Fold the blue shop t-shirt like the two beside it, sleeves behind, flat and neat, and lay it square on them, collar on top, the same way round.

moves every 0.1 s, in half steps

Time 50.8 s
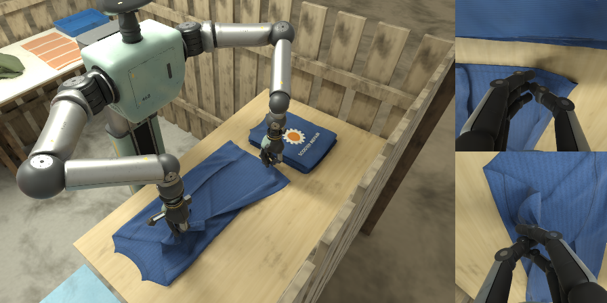C546 R452740390500600500436500577000t500505641i523485639m500517652r477486639e391639363 L537755477500600500578500437000t500505644i523498646m500491648r477497646e543644539

R465522527500518500500 L489506509
R468522527500518500500 L491506507
R471520525500516500500 L491504507t500499500
R473522524500514500500 L491504507
R473522521500514500500 L491506507
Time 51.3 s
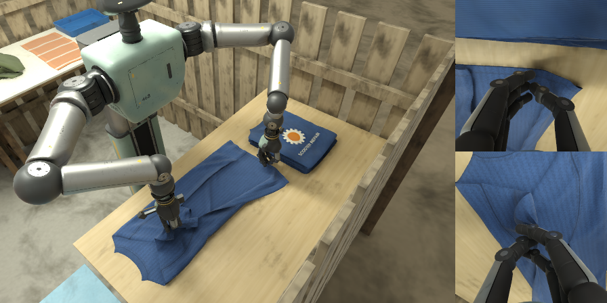C546 R444746397500600500449500586000t500505641i523485639m500517652r477486639e388643362 L534756479500600500578500437000t500506644i523498646m500491648r477497646e543645541

R473522521500514500500 L492506506t500499499
R475520520500512500500e494508499 L494506505m500504498
R479520519500510500500 L494506505
R482520516500510500500e492520499 L495506507m500505498r500501499
R481518515500510500500 L495504507t500498499
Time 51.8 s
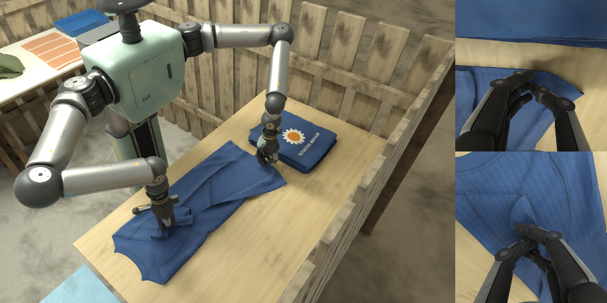C546 R438751401500600500459500591000t500505641i523485639m500517652r477486639e386647362 L533758480500600500578500437000t500506644i523498646m500492648r477497646e543646541

R483518514500510500500 L494504505
R486516511500508500500 L495504504
R489514509500506500500 L497504502
R489512509500506500500 L497502502
R491508507500506500500 L497502502m500504498
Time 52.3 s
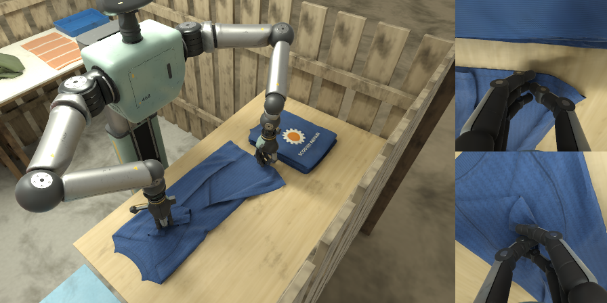C546 R435755404500600500466500594000t500505641i523485639m500517652r477486639e385651362 L532759481500600500578500437000t500506644i523498646m500492648r477498645e543646541

R494506505
hold
L498500501
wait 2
L498498501t500499500r500499501
L500496500500502500500t500506501i500493501m500497500r500492502
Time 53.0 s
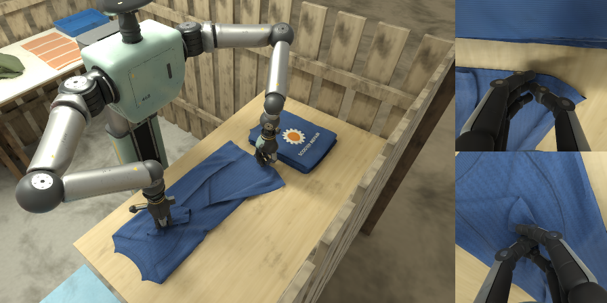C546 R434756405500600500467500595000t500506641i523485639m500518652r477486639e385651362 L532758481500600500578500437000t500506644i523497646m500492648r477497646e543646542

L500494497500504500500t500518501i500482501m500486500r500482502
L501492494499506498500t500523500i500478500m500481499r500477500
L501488492499506498500t500520500i500482500m500483499
L503486490500508500500t500512500i500489500r500489499
L503488488500510500500m500496500r500495500
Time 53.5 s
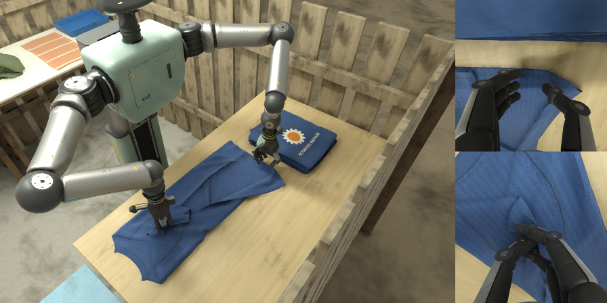C546 R434756405500600500467500595000t500505641i523485639m500517652r477486639e385651362 L533756479500600500573500432039t500529645i523474647m500472647r477474646e543645541

L503490485500510500500t500502500m500499500
L505492483500512500500
L508496481500514500500t500499500m500501500
L510498474501518502500
L512500470503522500500
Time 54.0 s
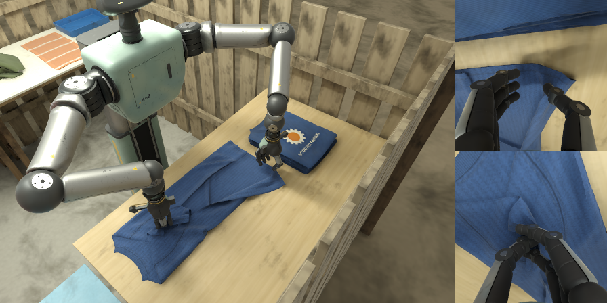C546 R434756405500600500467500595000t500505641i523485639m500517652r477486639e385651362 L535754472499600501563501422039t500529645i523473647m500472647r477473647e543644536

L514502466503524500500
L514502466501524502500
L513502467501524502500
L512504470502524499500
L512506476502522499500
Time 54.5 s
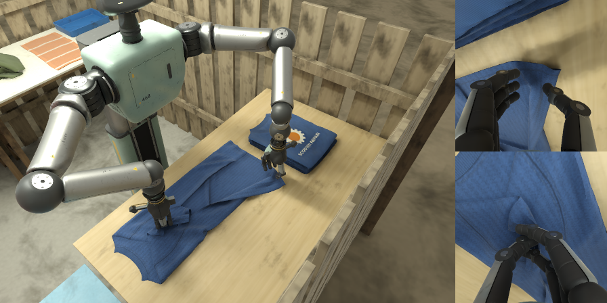C546 R434756405500600500467500595000t500505641i523485639m500517652r477486639e385651362 L539755464499600503544503410039t500529645i523473647m500473647r477473647e542643525

L508506481501522502500e494494469
L504508489501514502500
L502510496500506500500
L500514497
L500516497
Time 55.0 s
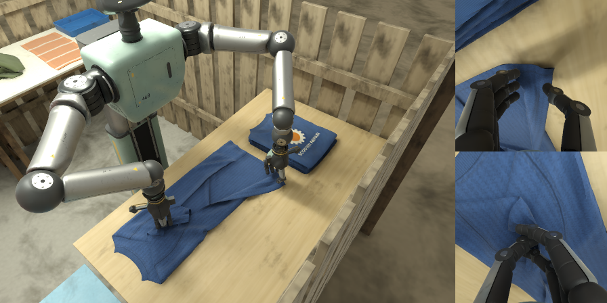C546 R434756405500600500467500595000t500505641i523485639m500517652r477486639e385651362 L540758461498600504535504407039t500529645i523473647m500473647r477473647e541644520

R498500501 L499518498
L500518500
L500516500
L498514501
L498510501
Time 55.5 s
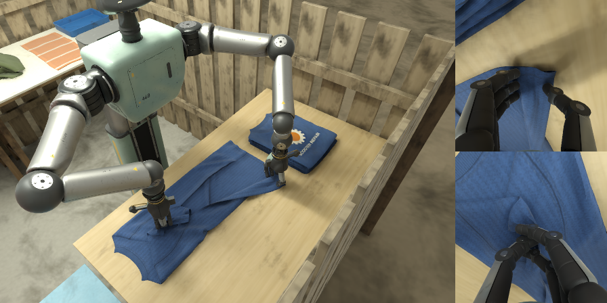C546 R434756405500600500467500595000t500505641i523485639m500517652r477486639e385651362 L540762461499600504535504407038t500529645i523473647m500473647r477473647e540647518

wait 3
L498502501
L498504501
hold
Lt500501500
hold
hold
L498502504t500497500i500504500m500504500r500503500
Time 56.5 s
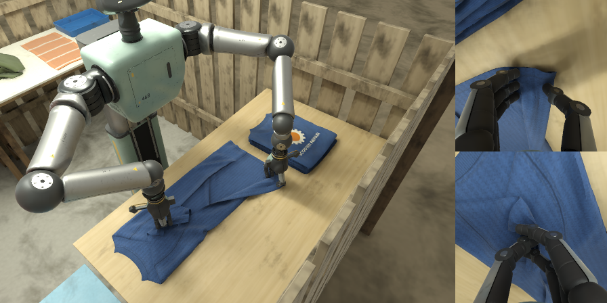C546 R434756405500600500467500595000t500506641i523485639m500518652r477486639e385651362 L540763460499600503536504407038t500529645i523473647m500473647r477473647e540647518

L498502507t500496500i500506500m500506500r500505500
L498502507t500496500
L498502507t500496500i500506500m500506500r500505500
L498502507t500496500i500506500m500506500r500505500
L496502508t500496500i500506500m500506500r500505500
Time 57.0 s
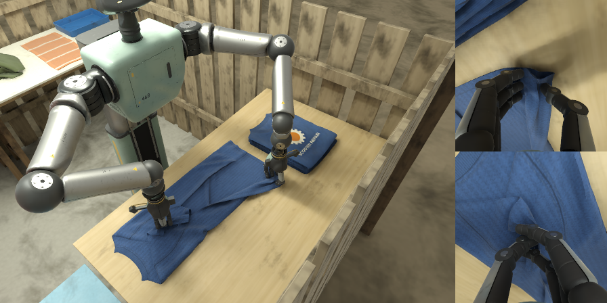C546 R434756405500600500467500595000t500505641i523485639m500517652r477486639e385651362 L540763462499600503536504407026t500524645i523480647m500480647r477479647e541647519

Lt500496500i500506500m500506500r500505500
L498502507t500496500i500506500m500506500r500505500
L498502507t500496500i500506500m500506500r500505500
L498504507t500496501i500506500m500506500r500505500
L498504507t500496500i500506500m500506500r500505500
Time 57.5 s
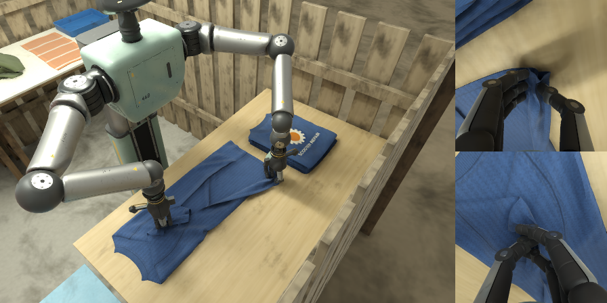C546 R434756405500600500467500595000t500506641i523485639m500518652r477486639e385651362 L539763463499600503536504407013t500519645i523488647m500488647r477486647e541647521

L496504508t500495500i500506500m500506500r500505500
L496504508t500495500i500506500m500506500r500505500
Lt500495500i500506500m500506500r500505500
L498504504t500495500i500506500m500506500r500505500
Lt500494499i500506499m500506499r500506499
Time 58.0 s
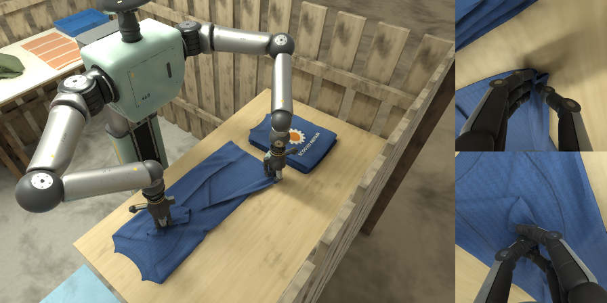C546 R434756405500600500467500595000t500505641i523485639m500517652r477486639e385651362 L539763464499600503536504407003t500515646i523496647m500494648r477493647e541647522

Lt500498499i500504499m500502499r500506500
Lr500505500
Lt500491497i500504498m500507497r500502499
Lt500480491i500510495m500513495r500507496
Lt500470483i500515491m500518491r500512492
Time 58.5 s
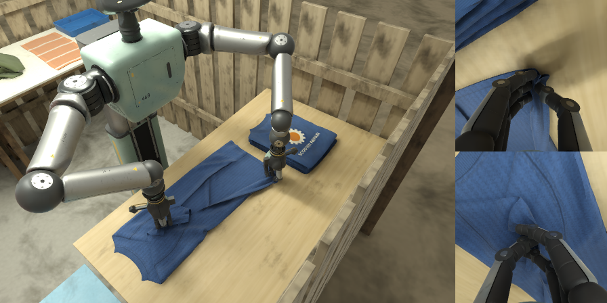C546 R434756405500600500467500595000t500506641i523485639m500518652r477486639e385651362 L539763464499600503536504407001t500514645i523501646m500494648r477499646e541647522

Lt500468481i500516491m500520490r500513492
Lt500470482i500512493
Li500507497r500508496
Li500503499
L499504506
L499500506500498500500
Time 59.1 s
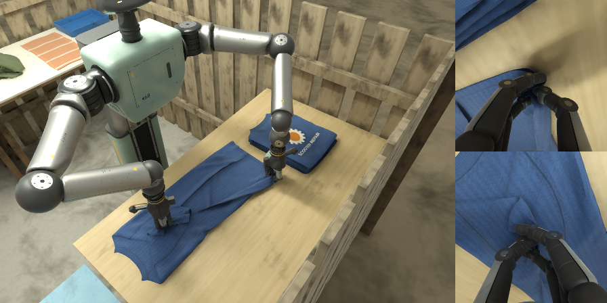C546 R434756405500600500467500595000t500505641i523485639m500517652r477486639e385651362 L539763464499600503536504407000t500509644i523514639m500492648r477505642e541647522

L499496506499496498500
L501492504499494498500m500524489
L499488506497492500500t500476485m500526488
L499486506497492500500
L499484506497492500500
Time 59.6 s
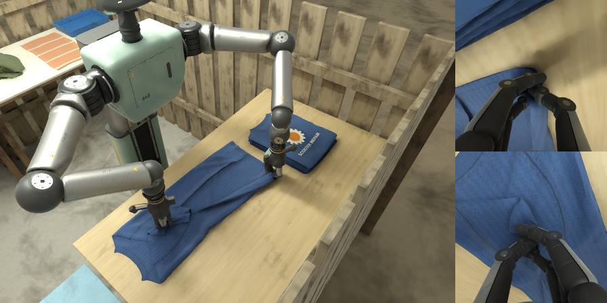C546 R434756405500600500467500595000t500505641i523485639m500518652r477486639e385651362 L539760465499600502541502409000t500503641i523514639m500488650r477506642e542646525

L499484506499490498500t500480487r500506497
L499484508499488498500
L499484511497488500500
L497486512497486500500m500529486
L494486515500482500500
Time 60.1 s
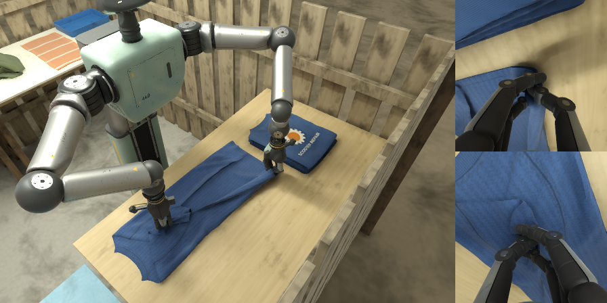C546 R434756405500600500467500595000t500505641i523485639m500517652r477486639e385651362 L539756467500600500551500414000t500503641i523514639m500488650r477505642e543644529

L491486517500482500500
L492488519500482500500
L492492522500482500500
L490496520500482500500
L489500519500484500500
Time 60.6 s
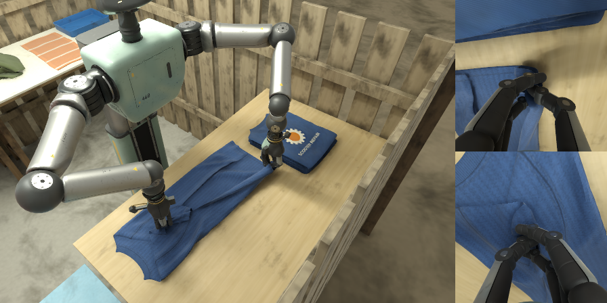C546 R434756405500600500467500595000t500505641i523485639m500517652r477486639e385651362 L536753472500600500565500424000t500503641i523514639m500488650r477505643e543643535

L488504517500486500500
L487506515500488500500
L487508515500490500500
L488510514500490500500
L490510513500490500500
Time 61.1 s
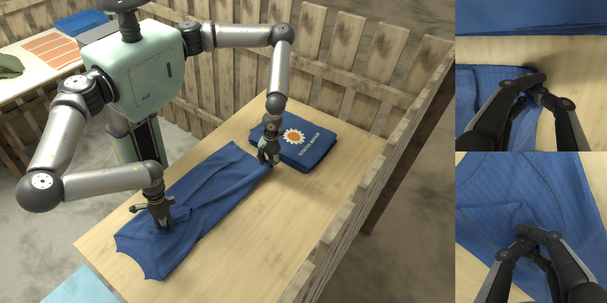C546 R434756405500600500467500595000t500505641i523485639m500517652r477486639e385651362 L533755476500600500573500431000t500503641i523514639m500488650r477505643e543645538

L491510512500490500500
L491510512500492500500
L492510509500494500500
L493508508
L497506505500498500500e500498500
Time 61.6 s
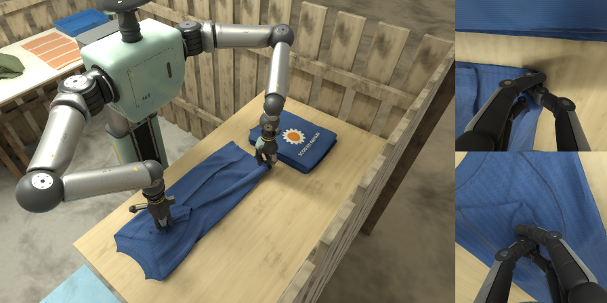C546 R434756405500600500467500595000t500505641i523485639m500517652r477486639e385651362 L531758478500600500577500436000t500503641i523514639m500488650r477505643e543647539

L497504502500498500500e500496497
hold
hold
hold
hold
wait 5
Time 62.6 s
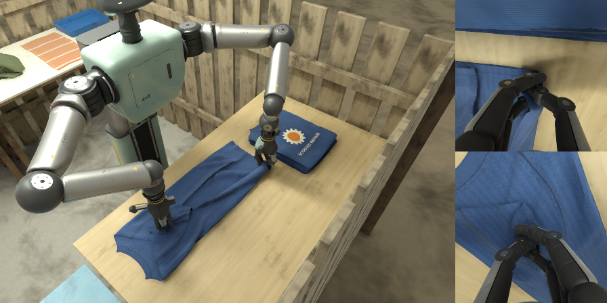C546 R434756405500600500467500595000t500505641i523485639m500517652r477486639e385651362 L531758478500600500577500437000t500502641i523514639m500488650r477505643e543646539

R498502501 L497502500
R496504501 L496502498
L496502495
R496502501 L496504495
R497502500 L496504495
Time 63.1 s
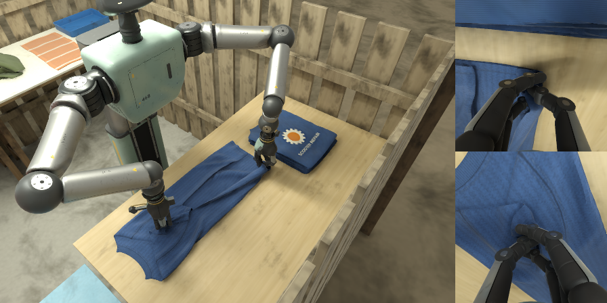C546 R433757405500600500467500595000t500505641i523485639m500518652r477486639e384651362 L530759477500600500577500437000t500502641i523514639m500488650r477505643e543647538

R497504500 L496504495
L493504495
R496502501 L495504497
L496502498
R498502501
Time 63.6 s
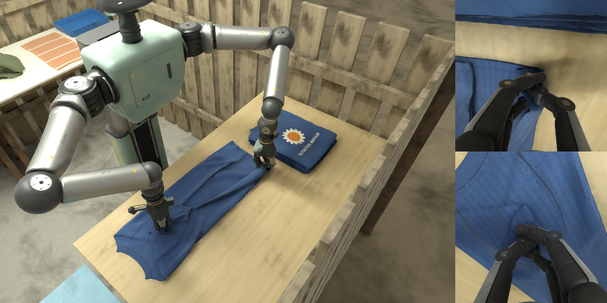C546 R433757404500600500467500595000t500505641i523485639m500517652r477486639e384652362 L529760476500600500577500437000t500502641i523514639m500488650r477506642e543647536

hold
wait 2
Rt500515488i500503501m500469486r500503501 Lt500484490i500497502m500526488r500503498
Rt500498497i500518506m500487494r500518506 L501500502t500501498i500481506m500509493r500487502
Rt500470505i500539508m500511497r500539508 Lt500524504i500465508m500488497r500468505
Rt500460504i500542506m500517496r500542506 Lt500531505i500463506m500484497r500464504
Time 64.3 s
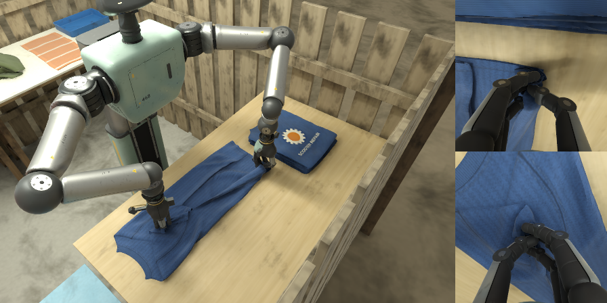C546 R433758404500600500467500595000t500500641i523501644m500516650r477502645e384652362 L530760476500600500577500437001t500506641i523498644m500487648r477494645e543647536

Rt500459506i500523503m500511497r500523503 Lt500535504m500477498r500472502
Rt500458504i500483497m500477495r500482497 Lt500520501i500480500m500485499r500484500
Rt500483503i500469494m500466493r500468494 Lt500509500r500493500
Rt500507500i500468491m500467491r500468491
Rt500481496i500508502m500507502r500508502
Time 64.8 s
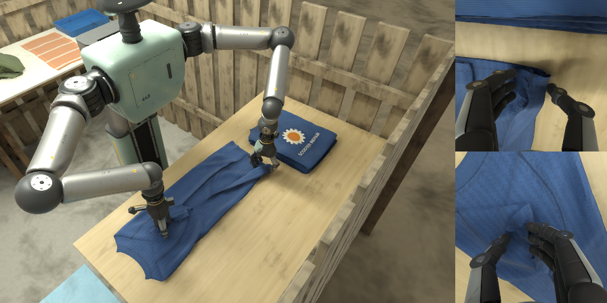C546 R433758404500600500467500595025t500456649i523497643m500499643r477497643e384652362 L530760476500600500577500437052t500536645i523467647m500466646r477466647e543647536

Rt500486496i500537504m500535504r500537504 Li500499500
Rt500488496
Rt500502497
Rt500508498
Rt500510499
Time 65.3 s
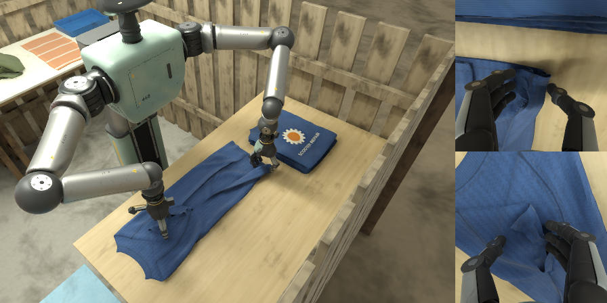C546 R433758404500600500467500595068t500447645i523532647m500532647r477532647e384652362 L530760476500600500577500437052t500536645i523466647m500466646r477466647e543647536

Rt500511500i500501500 L500500500
Rt500512500
Rt500505500i500497500m500496500r500497500
Rt500516498i500489498m500488498r500489498 L500500500
Rt500527493i500482496m500481496r500482496
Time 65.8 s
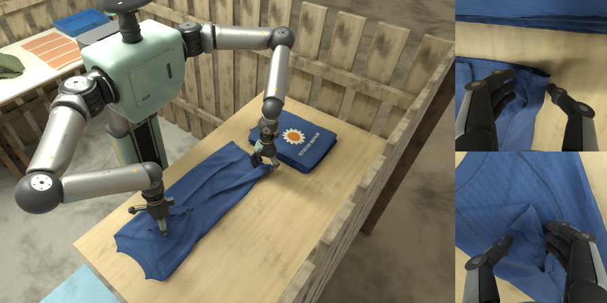C546 R433758404500600500467500595050t500461645i523531646m500530647r477531646e384652362 L530760476500600500577500437052t500536645i523466647m500466646r477466647e543647536

Rt500503500i500503500m500504500r500503500
hold
L500500500
hold
hold
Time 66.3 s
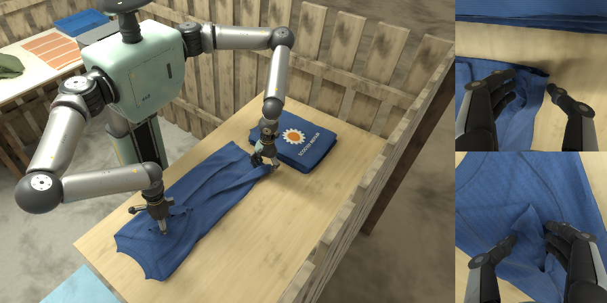C546 R433758404500600500467500595050t500465645i523533646m500533647r477533646e384652362 L530760475500600500577500437052t500536645i523466647m500466646r477466647e543647536

hold
Rm500501500 L500500500
hold
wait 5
L500500500501500502500
R500500500503500500500
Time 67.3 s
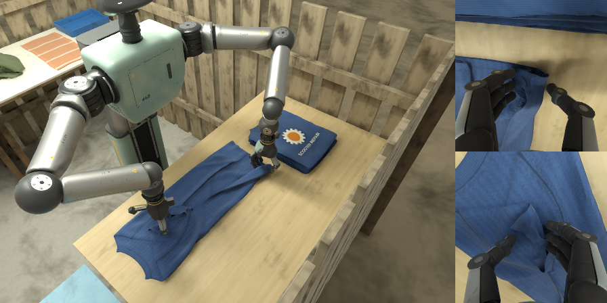C546 R433758404500600500467500595051t500465645i523533646m500534647r477533646e384652362 L530760475500600501577501437052t500536645i523466647m500466646r477466647e543647535

R502502499506500501500 L500500500502500503500
R500502500506500501500 L498500501504500505500
R500502500504500502500 L500500500504500505500
R500502500507500502500 L500502500504500505500
R500502500508500504500 L500502500505500506500
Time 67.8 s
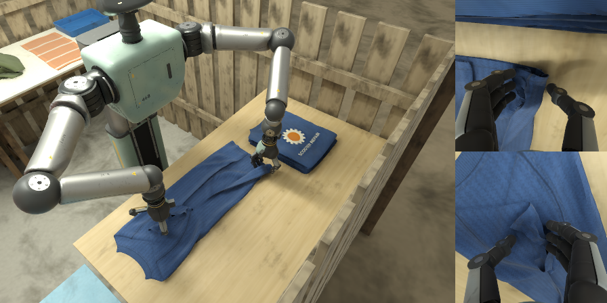C546 R434758404498600506467494594051t500465645i523533646m500534647r477533646e382652362 L531760475496600504577506437052t500536645i523466647m500466646r477466647e543648533

R500502500508500504500 L500500500505500506500
R500502500510500503500 L502500499505500506500
R500502500510502503500 L500500500506500508500
R501502502510500503500 L500500500506500508500
R502502503508500501500 L498500501506500508500
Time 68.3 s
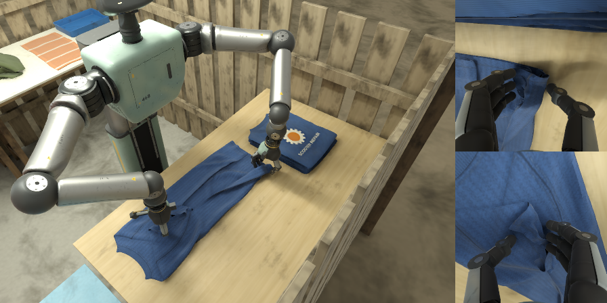C546 R434758404495599514468485594051t500465645i523533646m500534647r477533646e381652362 L531760475489599509577515437052t500536645i523466647m500466646r477466647e543648530

R501502504504500502500
R498500507 L495500504
R496500511 L489500509
R495500517 L487500513
R493500521 L484500515
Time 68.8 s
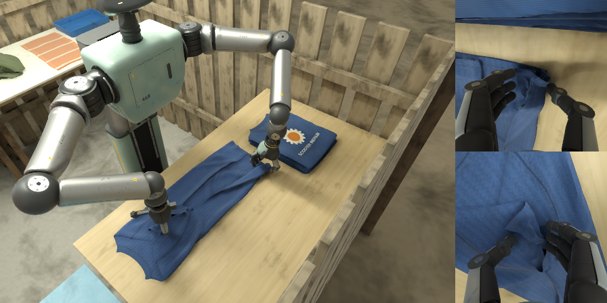C546 R434759406494599516468483593051t500465645i523533646m500534647r477533646e382653362 L529760476487599511576517438052t500536645i523466647m500466646r477466647e543648530

R492500522 L481502518
R491500525 L478502520
R489500529 L476500521
R489500531 L473500524
R487500533 L471500525e503494513
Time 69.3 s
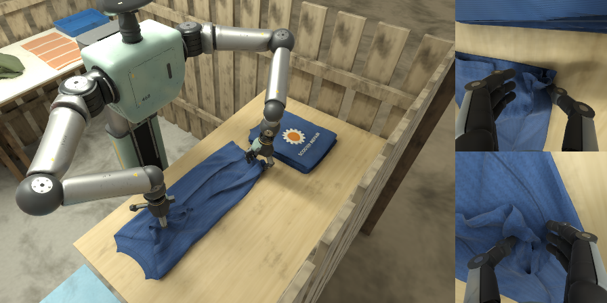C546 R431759413494599516468483593051t500465645i523533646m500534647r477533646e384654362 L523760481487599511576517438052t500536645i523466647m500466646r477466647e543649535

R489500531 L471500525
R487500533 L470500526
R486500531e513500500 L471500528
R488500530 L473500527
R489500529 L473502524
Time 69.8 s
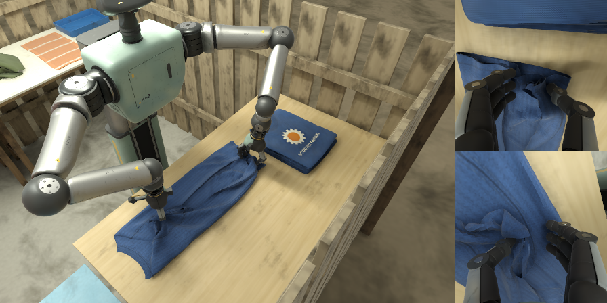C546 R428758421494599516468483593052t500465645i523533646m500534647r477533646e387655362 L515760488487599511576517438052t500536645i523466647m500466646r477466647e543648539

R490502526 L476502521
R490500520 L478500517
R492500519 L480500516
R494500515 L484500515
R494500512 L487500513
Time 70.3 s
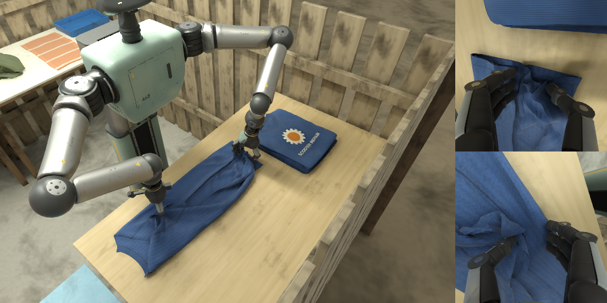C546 R426758427494599516468483593052t500464645i523533646m500534647r477533646e390657363 L510760493487599511576517438052t500536645i523466647m500466646r477466647e543649542

R496496511 L487496510
R496492508 L489492509
R498486507 L491486507
R497482505 L492482506
R497480505 L494482505
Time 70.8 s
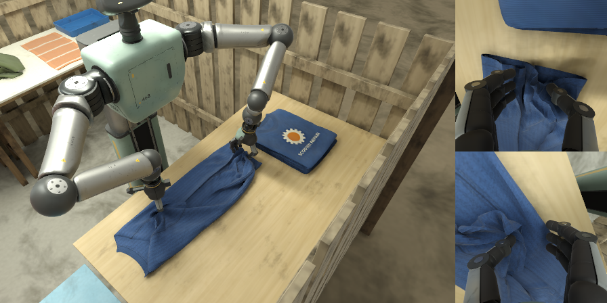C546 R426756429494599516468483593052t500464645i523533646m500534647r477533646e390656363 L507757495487599511576517438052t500536645i523466647m500466646r477466647e543648544

R498480504 L494482505
R498482504 L494482505
R498482504 L495482504
R497484502 L495484504
R498486501 L495486504
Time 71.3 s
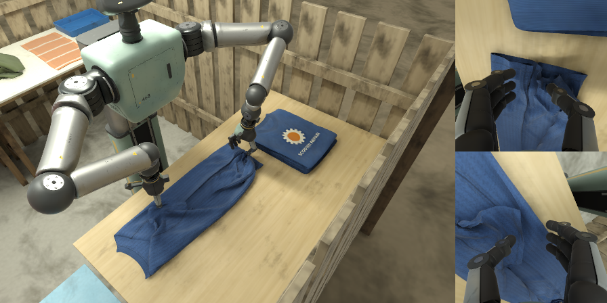C546 R425751430494599516468483593052t500464645i523533646m500534647r477533646e390653362 L507752495487599511576517438052t500536645i523466647m500466646r477466647e543646546

R498488501 L497490502
R500492503 L498492501
R500494503
L498498501
hold
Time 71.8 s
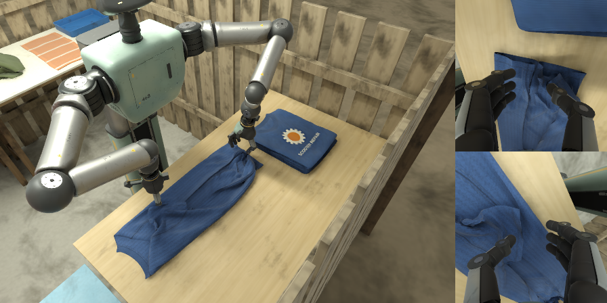C546 R425748430494598516468483593052t500464645i523533646m500534647r477533646e390651362 L506750496487598511576517438052t500536645i523466647m500466646r477466647e543645546

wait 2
L498500501
R499500498t500503500i500497500m500497500r500497500 L500500500t500496500i500503500m500503500r500504500
R499500493t500507500i500494500m500493500r500493500 L503500500t500493500i500507500m500507500r500507500
R500500484t500510500i500490500m500490500r500490500 L506500498t500490500i500510500m500510500r500510500
R502500476499500498500t500512500i500489500m500489500r500489500 L509500495499500498500t500488500i500511500m500511500r500511500
R503500468497498500500t500507498i500497499m500496499r500497499 L515500493498500497500t500495499i500502500m500502500r500503500
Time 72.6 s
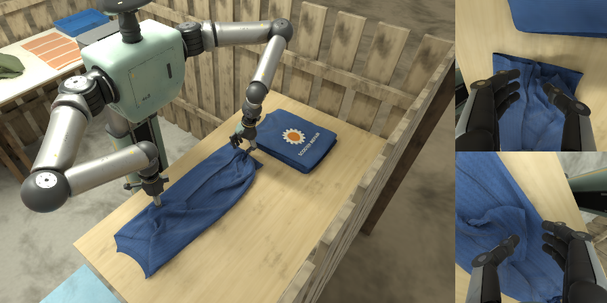C546 R426748426495599516468483593034t500473645i523524646m500525647r477524646e387651362 L508750495487599511576517438035t500527645i523475647m500475647r477475647e543645546

R504500459497498500500t500501500i500500501m500499500r500500501 L519500492t500486496i500507498m500507498r500508498
R506502452496498498500t500501500i500499500m500498500r500498500e472486499 L523500490498500497500t500498500i500502500m500502500r500503500
R505502445t500503500i500499500m500498500r500498500 L526500487498500497500t500496499i500503499r500503499e500490497
R506502439496500498500t500516495i500492498m500492498r500492498 L529500488496500495500t500487496i500508499m500507499r500508498
R506502437496498498500t500501500i500498500m500498500r500498500 L529500488496500495500t500501501i500501500m500501500r500500501
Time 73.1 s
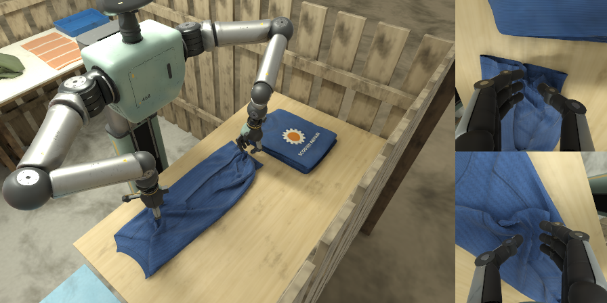C546 R428748412496599513467486593023t500480644i523521646m500520646r477521646e378648362 L515750492490599508577513437020t500518643i523481646m500480646r477482646e543643546

R506502437493498498500t500505499i500497500m500497500r500497500 L529500488496500495500t500496499i500502500m500503499r500503500
R508502438493498498500t500495502i500501501m500502501r500501501 L530500487496500495500t500507503i500497501m500498501r500496501
R508504438493498498500 L530500487496500495500
R507506441493498498500 L527502489496500495500
R505506445493498498500t500498501r500501500 L525502490495500494500
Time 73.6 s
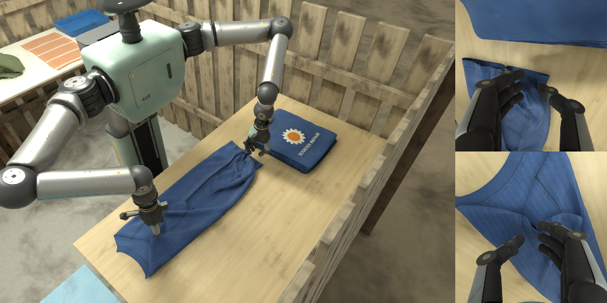C546 R430749395497600508464492593023t500480644i523520646m500520646r477519647e371647362 L523750488494600505577508437022t500520645i523480646m500480646r477480646e543643547

R505504451495498497500 L524500492495500494500
R504506456495498497500 L521500491496500495500t500501500
R503506462493498498500 L519502492496500495500
R502508470493498498500 L515502493496500495500
R503508478493498498500 L512502496496500495500
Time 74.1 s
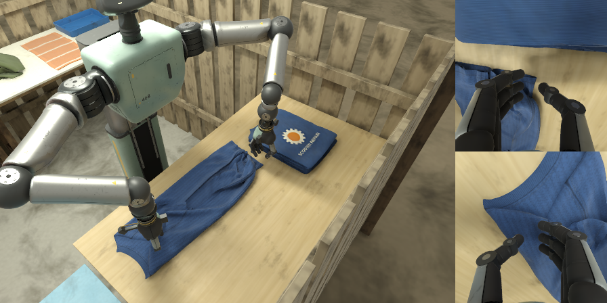C546 R431751384499600503463497593024t500478645i523520646m500520646r477520647e368648363 L529751486498600502577503437024t500522645i523480646m500480647r477480646e543643548

R499508486494498499500e503494500 L509506498
R498510491497498500500 L507512499499500498500
R501512494 L507518499
R500518497 L504522499
R500520497 L504524499
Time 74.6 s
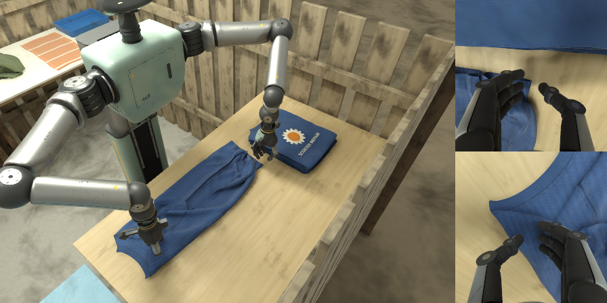C546 R432754380500600500461500592024t500478645i523520646m500520646r477520647e370648363 L531754485500600500577500437024t500522645i523480646m500480647r477480646e543645547

R499520498 L503524500
R499518498 L501524502
R498518501 L501522502
R500516500 L500518500
R500514500 L500514500e501502494
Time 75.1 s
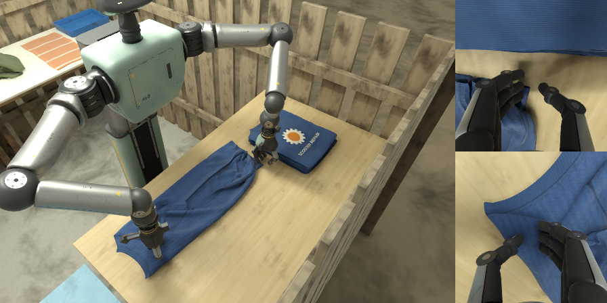C546 R432759379500600500461500592024t500478645i523520646m500520646r477520647e371650363 L532760485500600500577500437024t500522645i523480646m500480647r477480646e543648545

R498510501 L500510500e500500497
R498506501 L498506501e500500497
L498504501
R498502501
hold
